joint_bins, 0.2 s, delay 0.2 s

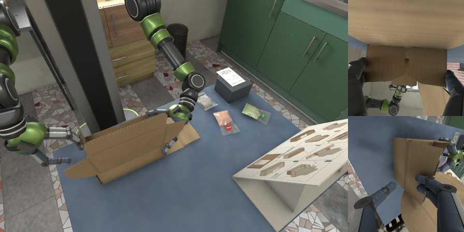R joints 4 -10 105 -3 -80 -90, 462 -168 126, 24 58 -77, -12 81 57, 41, tips 0 -30 146, 12 28 147, -12 30 147. L joints 12 4 56 86 -58 137, 472 88 49, -5 -90 -44, 100 -7 2, 126, tips 0 86 138, 12 -83 141, -12 -83 141. Torso joints 759. Base. Camera 852 -83 640, -53 36 -77, 53 85 3

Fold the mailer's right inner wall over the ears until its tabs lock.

128 128 128 128 128 128 84 128 128 128 128 128 128 128 128 128 128 128 128 128 128 128 255 128 128 128 128 128 128 128 128 128 128 128 128 128
